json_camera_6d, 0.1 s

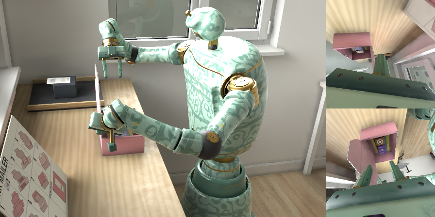R -214 -145 1619, 10 98 -17, 97 -7 21, 50. L -219 78 1305, -41 29 87, -91 -24 -34, 0. Base. Camera 839, 4 -89 -45
{"right": {"position": [-0.214, -0.145, 1.619], "rotation": [-0.197, 0.189, 0.962, 0.975, -0.067, 0.213], "gripper": 0.050}, "left": {"position": [-0.219, 0.078, 1.305], "rotation": [-0.110, 0.924, -0.365, -0.907, -0.244, -0.344], "gripper": 0.000}, "base": [0.000, 0.000, 0.000]}

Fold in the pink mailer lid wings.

{"right": {"position": [-0.248, -0.170, 1.615], "rotation": [-0.175, 0.329, 0.928, 0.975, -0.072, 0.210], "gripper": 0.050}, "left": {"position": [-0.239, 0.077, 1.316], "rotation": [-0.104, 0.924, -0.367, -0.909, -0.238, -0.341], "gripper": 0.000}, "base": [0.000, 0.000, 0.000]}
